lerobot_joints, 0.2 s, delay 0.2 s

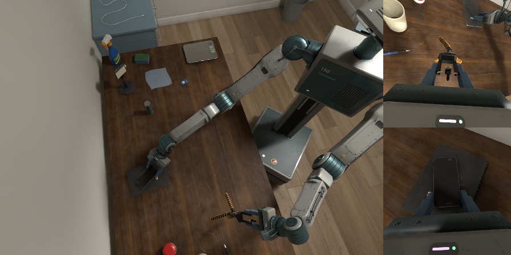R joints 45 26 39 -152 48 -15, 815 -573 31, 64 -10 -76, -15 -99 1, 59. L joints 59 -15 52 27 -95 -27, 785 -58 238, 12 -61 -78, -73 -58 35, 42. Torso joints 727. Camera 951 -228 1264, -35 -23 -91, -54 84 -1
{"right_j1.pos": 44.8, "right_j2.pos": 26.3, "right_j3.pos": 39.3, "right_j4.pos": -152.2, "right_j5.pos": 47.7, "right_j6.pos": -15.5, "right_grip.pos": 53, "left_j1.pos": 59.0, "left_j2.pos": -15.1, "left_j3.pos": 52.0, "left_j4.pos": 27.5, "left_j5.pos": -94.7, "left_j6.pos": -26.9, "left_grip.pos": 38, "t1.pos": 727.0}

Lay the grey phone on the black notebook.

{"right_j1.pos": 44.8, "right_j2.pos": 26.2, "right_j3.pos": 38.8, "right_j4.pos": -152.1, "right_j5.pos": 47.0, "right_j6.pos": -15.8, "right_grip.pos": 44, "left_j1.pos": 59.1, "left_j2.pos": -15.1, "left_j3.pos": 51.8, "left_j4.pos": 27.6, "left_j5.pos": -94.5, "left_j6.pos": -26.9, "left_grip.pos": 29, "t1.pos": 727.0}
